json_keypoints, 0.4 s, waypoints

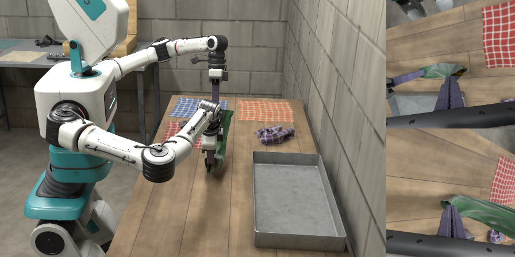R 483 11 106, 4 44 -90, 9 89 44, 2. L 501 178 216, -2 -24 -97, 9 97 -24, 2. Base. Camera 432 -1441 876, -1 91 -41, 100 1 0
{"right": {"points": [477.7, -41.5, 213.5, 481.9, 1.0, 100.8, 483.8, 21.0, 110.7]}, "left": {"points": [504.3, 206.7, 332.8, 502.5, 188.3, 213.7, 500.4, 166.7, 219.1]}, "base": [0.0, 0.0, 0.000]}

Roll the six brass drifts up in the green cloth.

{"right": {"points": [477.0, -42.0, 214.7, 481.4, 1.2, 102.4, 483.1, 19.6, 111.4]}, "left": {"points": [503.4, 206.9, 335.9, 501.5, 187.4, 217.1, 499.7, 168.1, 222.0]}, "base": [-0.1, 0.0, 0.000]}
